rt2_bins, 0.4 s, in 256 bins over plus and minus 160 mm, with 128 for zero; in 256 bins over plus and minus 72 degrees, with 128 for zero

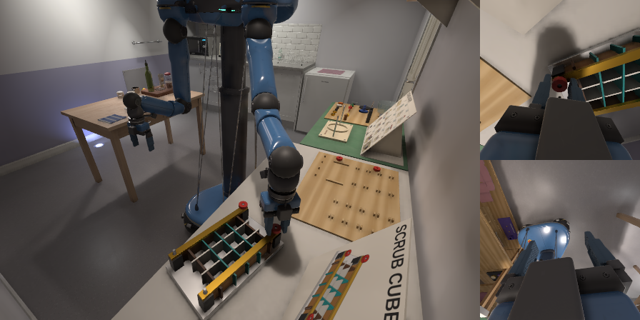R 396 -237 880, 0 0 -100, 0 -100 0, 94. L 616 516 904, 0 0 -100, 60 -80 0, 36. Base. Camera 1052 610 1400, -77 -37 -53, -44 90 1

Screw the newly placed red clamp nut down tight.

0 128 128 128 128 128 128 0 128 128 128 128 128 212 157 128 128 128
